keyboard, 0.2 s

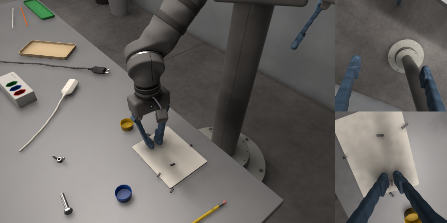R -39 577 498, 5 99 -9, -85 0 -53, 10. L 389 349 593, 0 100 0, -85 0 53, 124. Camera 596, 0 68 73, 100 0 0

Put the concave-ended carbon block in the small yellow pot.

R> a1 f3 x5
